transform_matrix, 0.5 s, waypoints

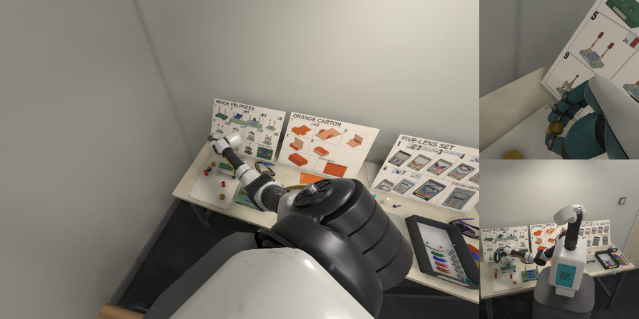R 604 -379 59, 19 29 -94, 83 -56 0, 13, tips 15 31 124, 24 58 125, 6 59 125, -10 41 57, -21 41 52. Base. Head -41 51. Camera 50 -55 762, 47 -41 -78, -66 -75 0
matrix: 0.527 0.828 0.192 0.604 0.777 -0.561 0.286 -0.379 0.345 -0.002 -0.939 0.059; gripper: 0.013; thumb: 0.015 0.031 0.124; index: 0.024 0.058 0.125; middle: 0.006 0.059 0.125; ring: -0.010 0.041 0.057; little: -0.021 0.041 0.052
base: 0.000 0.000 0.000
head: -0.723 0.888

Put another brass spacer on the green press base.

matrix: 0.725 0.634 0.267 0.499 0.596 -0.773 0.217 -0.377 0.344 0.002 -0.939 0.104; gripper: 0.000; thumb: 0.015 0.045 0.120; index: 0.023 0.051 0.123; middle: 0.006 0.052 0.122; ring: -0.010 0.043 0.056; little: -0.021 0.042 0.051
